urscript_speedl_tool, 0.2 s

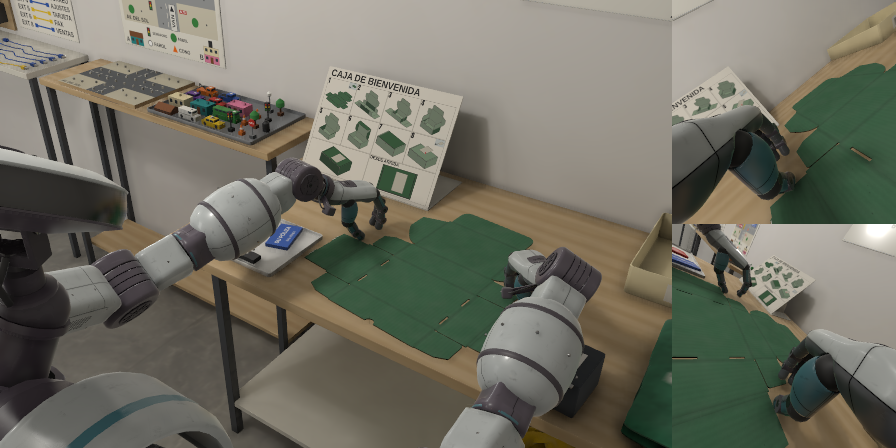R 362 870 1114, 1 96 28, -4 -28 96, 28, tips 20 35 153, 30 83 154, 6 83 154. L 67 870 1399, 24 95 18, -79 30 -54, 30, tips 22 -33 153, 29 -83 154, 6 -84 154. Base. Camera 898, -1 52 85, 100 1 0

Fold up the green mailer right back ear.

speedl(in_tool([0.071, -0.079, -0.021, 0.00, 0.01, -0.08]), a=5) # right
rq_move(185) # right
set_thumb([0.001, -0.005, 0.001]) # right
set_index([0.000, 0.000, 0.000]) # right
set_middle([0.000, 0.000, 0.000]) # right
speedl(in_tool([0.042, 0.138, -0.042, 0.01, -0.03, -0.08]), a=5) # left
rq_move(182) # left
set_thumb([0.000, 0.000, 0.000]) # left
set_index([0.000, 0.000, 0.000]) # left
set_middle([0.000, 0.000, 0.000]) # left
set_base([0.000, 0.000, 0.00])
